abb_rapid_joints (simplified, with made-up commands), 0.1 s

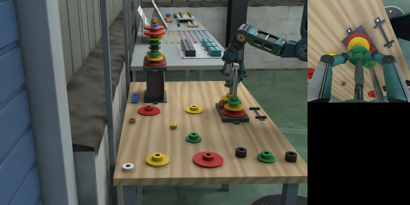R joints 14 -7 114 -24 -75 -143, 369 -114 156, -1 1 -100, -63 78 1, 36, tips 0 -26 152, 22 13 153, -23 13 152. Torso joints 812. Base. Camera 313 1556 650, 24 -91 -35, -97 -25 -1
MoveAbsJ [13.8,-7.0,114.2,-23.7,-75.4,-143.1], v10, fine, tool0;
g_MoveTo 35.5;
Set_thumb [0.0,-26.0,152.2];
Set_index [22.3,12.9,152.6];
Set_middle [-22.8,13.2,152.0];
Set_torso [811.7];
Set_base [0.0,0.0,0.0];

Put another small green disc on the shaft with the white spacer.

MoveAbsJ [13.8,-7.0,114.4,-23.7,-75.3,-143.1], v10, fine, tool0;
g_MoveTo 37.7;
Set_thumb [0.0,-27.6,152.2];
Set_index [22.9,13.2,152.5];
Set_middle [-23.5,13.5,151.9];
Set_base [0.1,0.0,0.0];
